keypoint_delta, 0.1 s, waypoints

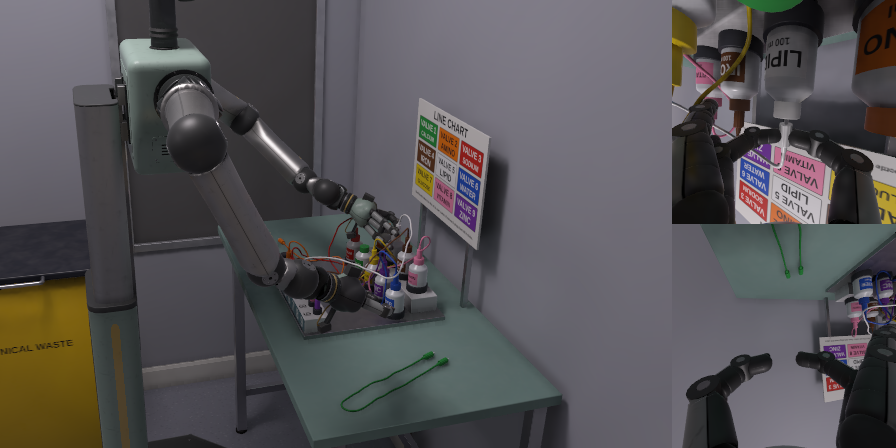R 123 765 1396, 75 47 47, -53 1 85, 24, tips 0 -22 129, 23 99 132, 0 20 131, -23 102 129. L 204 825 1945, 89 35 -28, 30 0 95, 6, tips 0 14 129, 23 -80 144, 0 -10 132, -23 -84 143. Base. Camera 993, 1 39 92, 100 -3 0

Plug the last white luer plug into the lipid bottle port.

R500500501503500495498500503t500500500i500504496m500500500r500499500 L498494500492517497496517509t500482487i500502501m500527478r500496498 B500500500
